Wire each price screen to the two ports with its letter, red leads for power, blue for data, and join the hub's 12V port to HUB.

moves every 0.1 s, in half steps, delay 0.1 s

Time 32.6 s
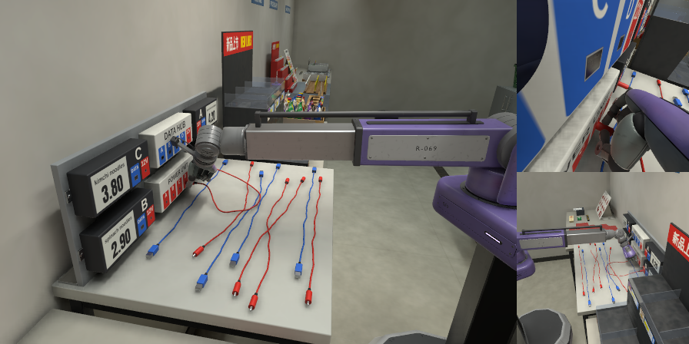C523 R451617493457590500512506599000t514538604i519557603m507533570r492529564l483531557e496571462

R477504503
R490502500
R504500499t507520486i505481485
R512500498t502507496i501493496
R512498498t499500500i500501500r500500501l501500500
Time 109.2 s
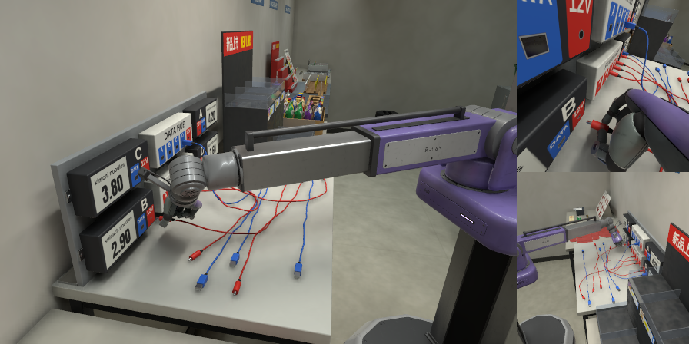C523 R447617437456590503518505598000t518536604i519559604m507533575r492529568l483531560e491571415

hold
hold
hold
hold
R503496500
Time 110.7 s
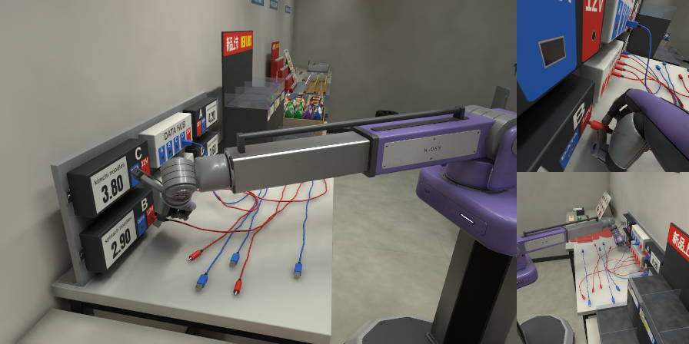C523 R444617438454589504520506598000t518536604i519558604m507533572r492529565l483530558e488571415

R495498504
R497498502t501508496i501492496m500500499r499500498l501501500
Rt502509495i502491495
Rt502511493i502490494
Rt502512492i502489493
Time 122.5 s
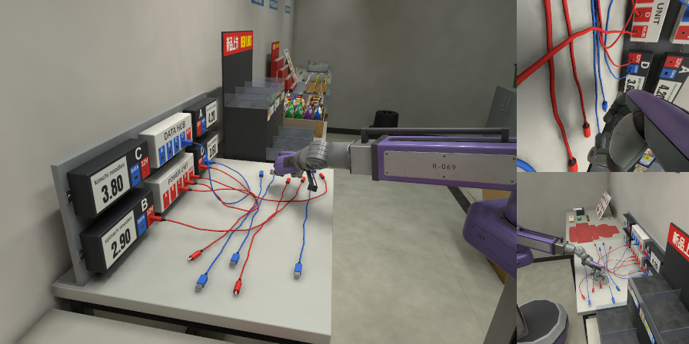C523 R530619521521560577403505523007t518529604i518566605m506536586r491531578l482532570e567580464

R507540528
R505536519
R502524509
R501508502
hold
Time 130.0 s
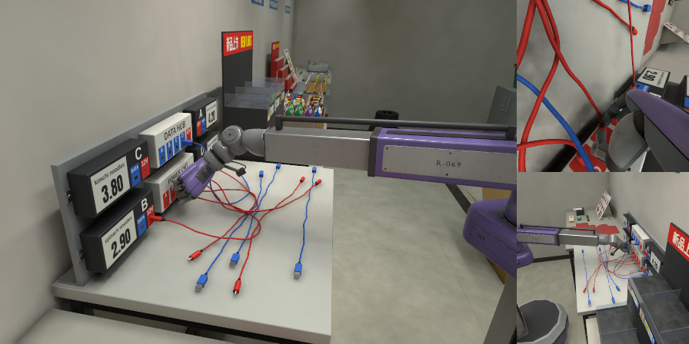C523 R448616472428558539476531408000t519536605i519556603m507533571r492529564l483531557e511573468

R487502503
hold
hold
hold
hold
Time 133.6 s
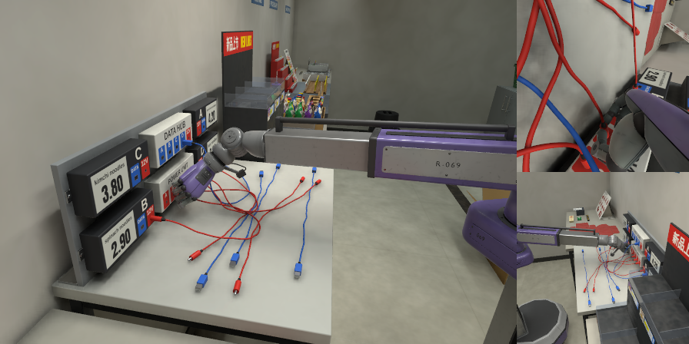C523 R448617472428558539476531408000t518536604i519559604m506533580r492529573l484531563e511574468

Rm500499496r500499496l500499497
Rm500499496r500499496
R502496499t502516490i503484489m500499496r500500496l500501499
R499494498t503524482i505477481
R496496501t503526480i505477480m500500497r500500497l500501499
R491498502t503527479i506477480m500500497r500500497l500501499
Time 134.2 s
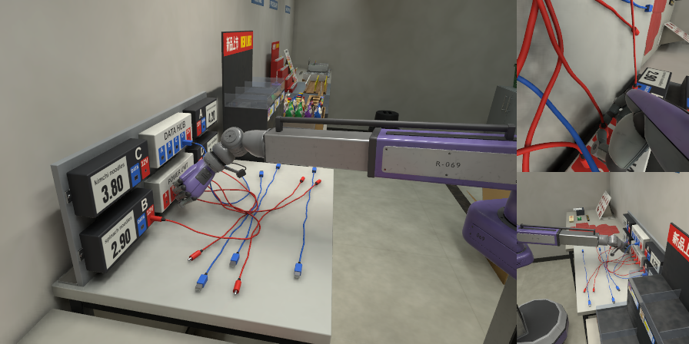C523 R448616472428558539476531408000t519536604i519557603m507532573r492529568l484530559e511574468

R487498503r500500496
R484500502t503527478i505478481m500500498l500500499
R480500503
R478502505
R479502506
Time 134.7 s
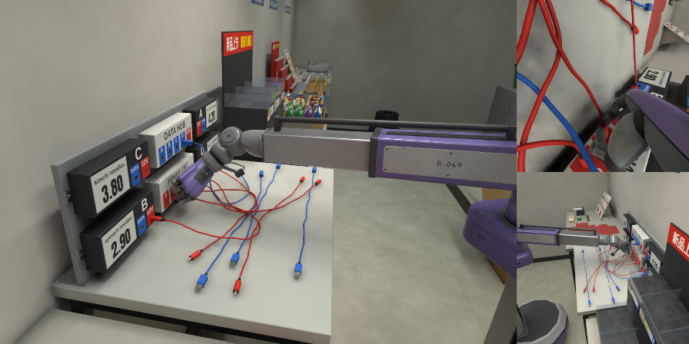C523 R446616472428558538476531408000t521536604i520557602m507532570r492528565l483531557e509574468

hold
hold
R494500502
R501500502t500521485i504483487
R504500499t500508496i501493496
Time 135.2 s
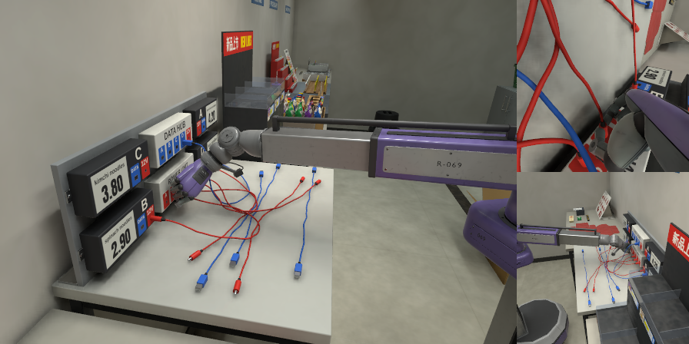C523 R446616472428558539476531408000t521536604i519557602m507532570r492528565l483531557e509574468

R506498498t500500499i500500499r500500501
Rt500499499i500500499r500500501
Rt501499499i501500499r500500499
Rt501499499r500500499
R506494501t501499499i500501500
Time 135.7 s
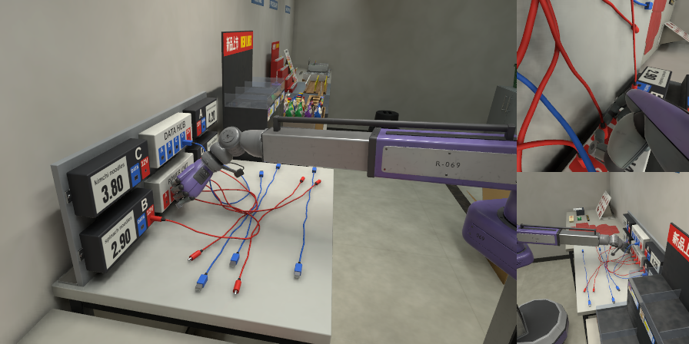C523 R446616472428558539476531408000t521534605i520559602m507532570r492528565l483531557e510574468

R517476499498506497500t500495499i499505501m500500503r500500502l500500502
R529460498495514491500t497492500i498509502m500502509r499501506
R545462492492524486500t497494500i498509502l499501507
R553476489489530483500t497498500i499504502m500502509l500500508
R557482488488532482500m500502505r500502507l500501509
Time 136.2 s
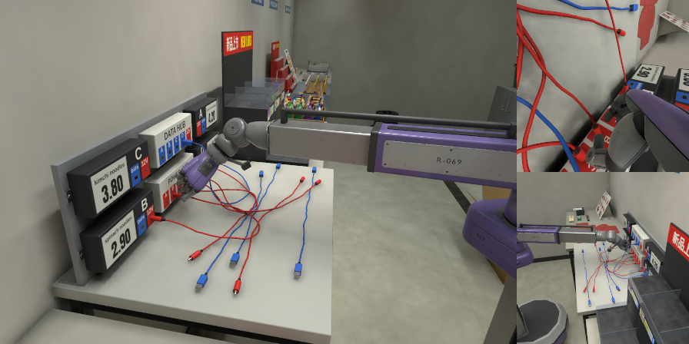C523 R455610471439566545465529411009t519527604i518568605m507534579r492529571l482531563e515566463

R560484488488532482500m500502504r500501503
R563484489488532482500m500501503r500501503l500500504
R561484487485532481500m500501503r500501503l500501502
R560486488484532482500l500501502
R560486488484534482500m499501503l500501502
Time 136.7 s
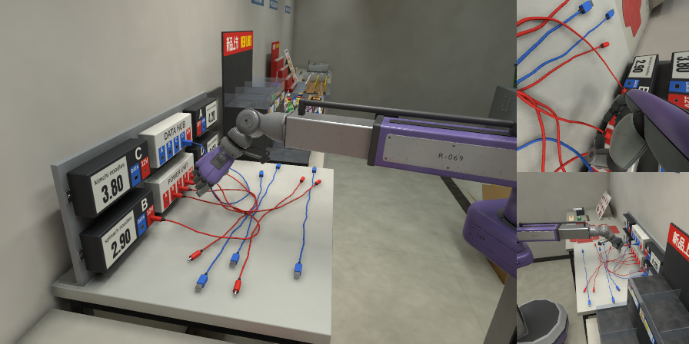C523 R471608468464579549446525420009t518528604i518567605m507536584r492531578l482532569e524559457

R554486485482534484500l500501502
R548488480482532484500
R539492472480532485500m500500501
R528494465482532486500
R516496456480532488500
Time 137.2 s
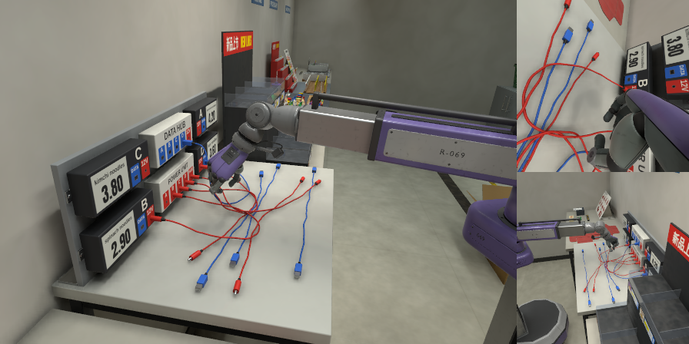C523 R483606462489590542428522435009t518528604i518568605m506536587r492531578l482533570e529554452

R506498449478532489500
R498500443477532490500
R494502441477530490500
R493502439477530490500
R494504441475530491500
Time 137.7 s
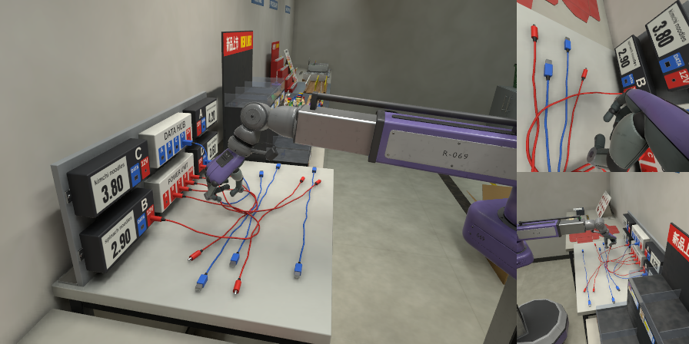C523 R483606447507597525414519453009t518528604i518568605m506536587r492531578l482533570e526553444

R494504441477530493500
R493502439476532496500
R493502439475532497500
R494502438475530497500
R494502438473530498500
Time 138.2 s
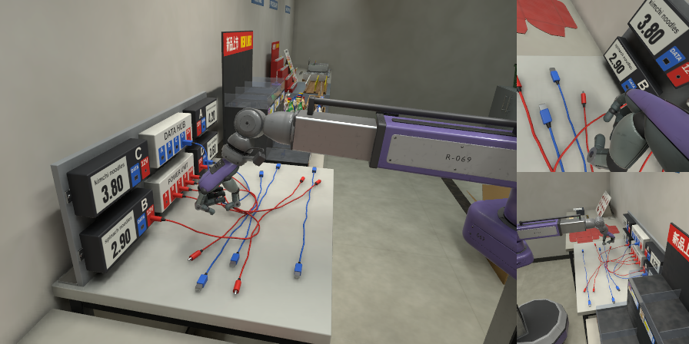C523 R481608431515599501404515474009t518528604i518568605m506536587r492531578l482533570e524555435

R494504438474530500500
R494506441476530501500
R494508441474532503500
R496516440474532503500
R496524444475530504500
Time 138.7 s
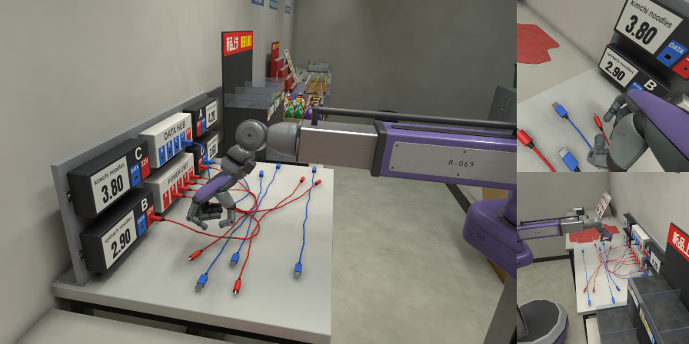C523 R479610414511596475401511499009t518528604i518568605m506536587r492531578l482533570e526560427

R496532447475528507500
R496538450475528507500
R496540457478526507500
R500536467483522508500
R502522483491512505500
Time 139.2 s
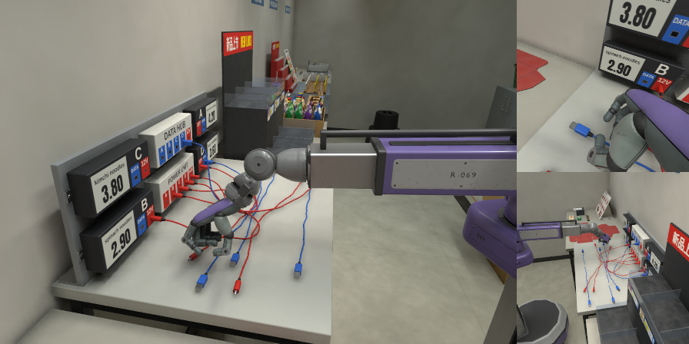C523 R478619402498590456402507520009t518528604i518568605m506536587r492531578l482533570e532571419

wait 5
R501498502
hold
hold
R497516487
R494532474
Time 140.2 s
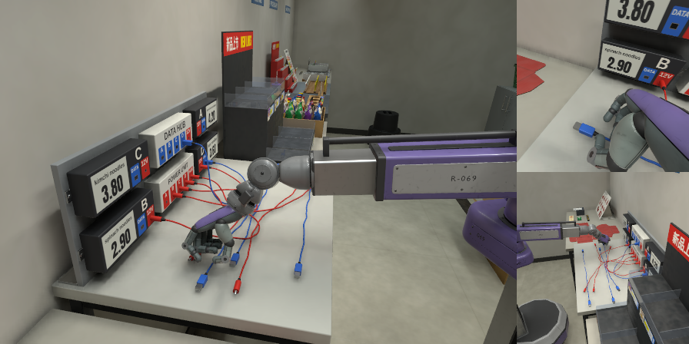C523 R478620401496589455403507521009t518528604i518568605m506536587r492531578l482533570e532574418

R495540471
R498534481
R501522492
hold
hold
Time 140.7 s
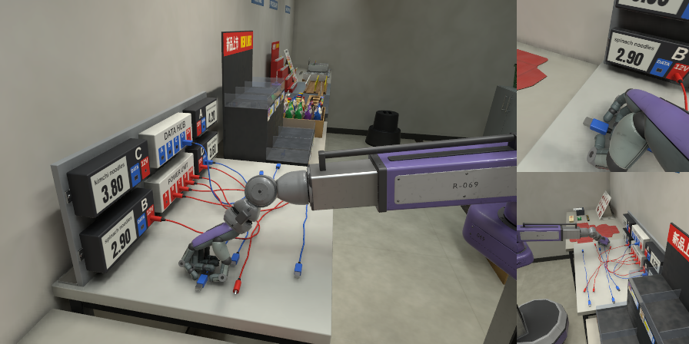C523 R477628396496589455403507521009t518528604i518567605m506536587r492531578l482533570e531579414

Rt500502500i500499500
R500502500t499505500i500496500
hold
Rt500504500i500496500
Ri500496500
R503500500i500496500
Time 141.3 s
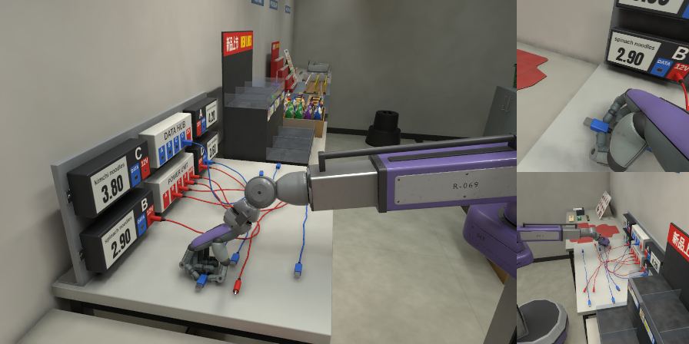C523 R476628396496589455402507521002t517532604i518563604m506536587r492531578l482533570e531580414

Rt500502500i501496500
Rt500500499i500499500m500500499r500500499
Rt500502497i500498498m500499497r500499496l501499498
Rt501505496i501495497m500498496l501499496
Rt501504498i501496498m500498496r500499496l502499496
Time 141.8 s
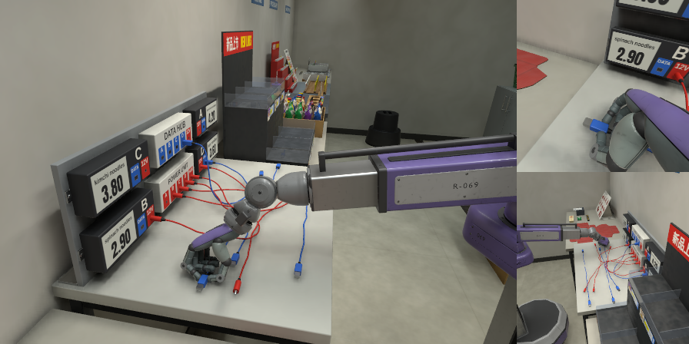C523 R477628396497589455403507521000t518533603i519560604m506536585r492531577l482532569e531580414

Rt500503500m500498496r500499496l502499496
R501500502t499501500i500497499m500498496r500499496l501499496
Rm500499496r500499496
Rm500499496r500499496l500500498
Rt500502499r500499496
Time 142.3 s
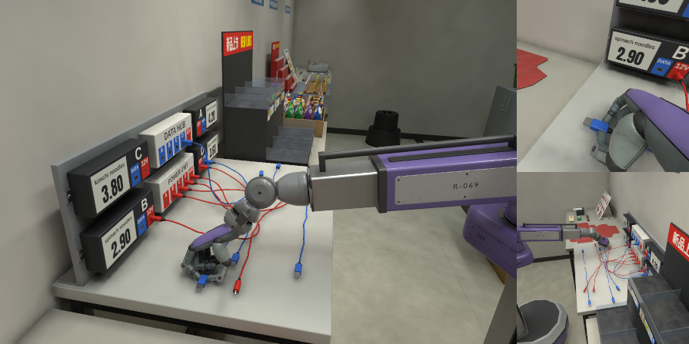C523 R477628396496589455403507521000t518534604i519560604m506533578r492529570l483531562e531580414

Rt500503498i501496498m500500497r500499496l500500498
Rt500504498i501495498m500500497r500499496l501500498
Rm501499496r500500496l501500497
Rt500505497i501494497m501499496r500500496
R500484500500506500500t501508495i502491495m500500497
R500456503500514500500t501510495i502489494m500500497r499500497l500500499
R496438508500524500500t500506497i501492496
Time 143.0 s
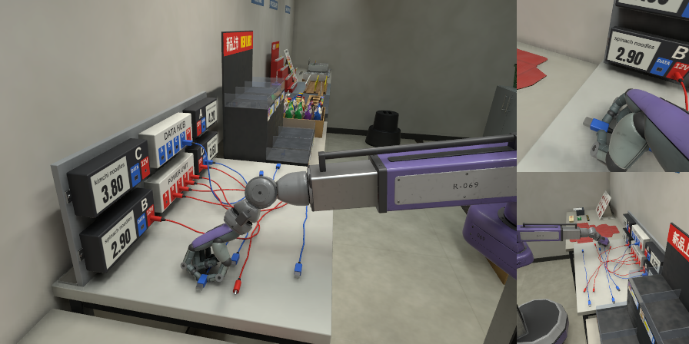C523 R476627396495589455403507524000t518535604i519560604m507532572r492529566l483531558e532577413

R490440516500532500500t500503498i500495498m500500498r500500497l500500499
R485456522501536502500t501504497i501494497
R480470529501538502500t501506496i502493496
R476478531501540502500i502491495
R473482534500542500500t500508495i501490494
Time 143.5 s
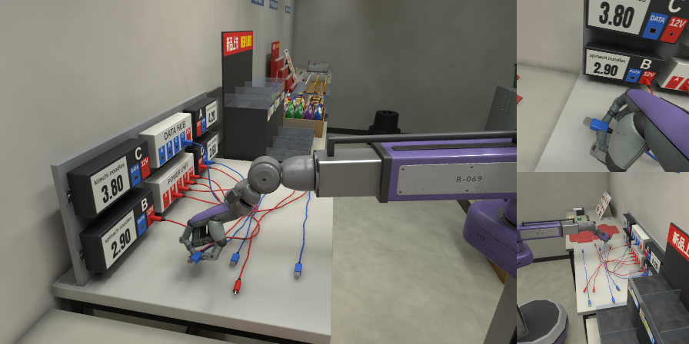C523 R472615401482589458414507550000t518535604i519560604m507532570r492528564l483531556e532568409

R475482533500542500500t500509495i501489494
R475482533500540500500i502489493
R475480533501540502500
R475480533503540500500
R475482533502542499500
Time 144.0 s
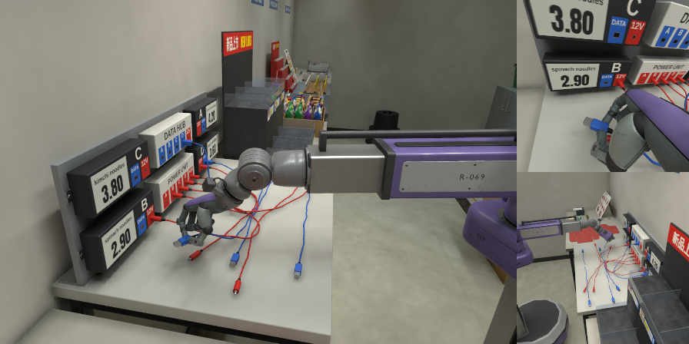C523 R465611410469589467437506577000t518535604i519559604m507532570r492528564l483531556e525565406

R475482533500542500500
R475484533501540502500
R475486530503540500500
R474494528502542499500t501508495i502491495
R474500526500540500500t501509494i502490494
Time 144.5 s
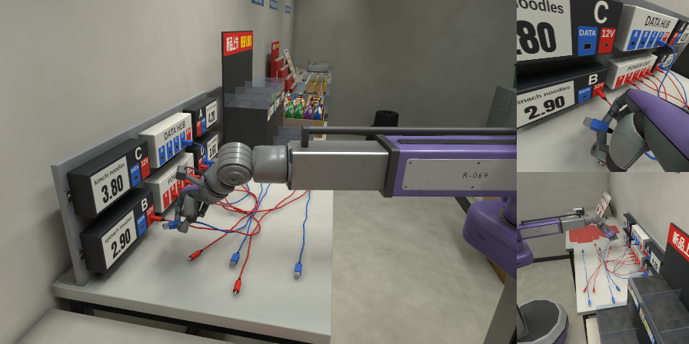C523 R458607418460589481468506595000t518535604i519559604m507532570r492528564l483531556e514562402

R472510522500540500500t501508495i502491495
R472518520502540499500t500504497i501494497
R471526518502540499500t500503498i501495498
R470532516500540500500
R473534514500538500500
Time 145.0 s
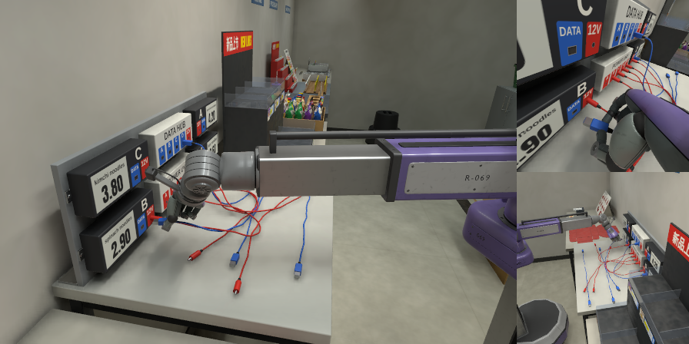C523 R450612424456590497504506600000t518535604i519560604m507532570r492528564l483531556e498567398

R477530510502532499500
R485520507502522499500
R494510505
hold
hold
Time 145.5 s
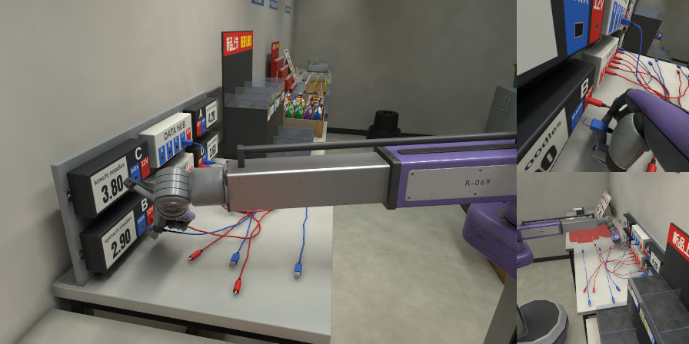C523 R446618426456590506523505597000t518535604i519560605m507532570r492528564l483531556e490571397

hold
R493496501
R484496502500502503500
R482496504
R488498504
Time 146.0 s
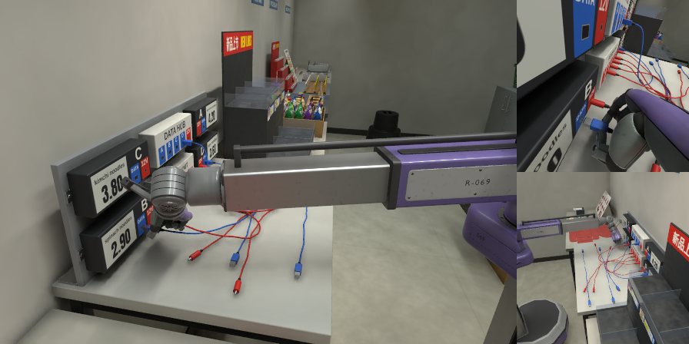C523 R443617426456589506524505597000t518535604i519560605m507532570r492528564l483531556e487571397

R492498503
R492498503
R492498503
R490498503t501504498i501493496
Rt502505497i502492495
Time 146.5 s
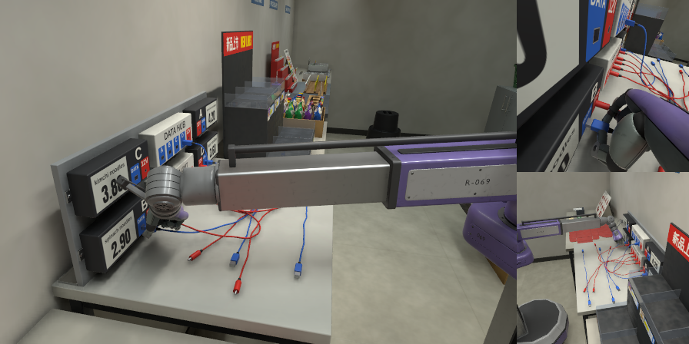C523 R441617427455589506524505597000t517535604i519560604m507532570r492528564l483531556e485571397

Rt502506496i502491494
Rt502507496i502490494
Rt502508496i502489494
Rt502509495i502489493
R496500501t503516491i503483488m500500501r499501500l501500502
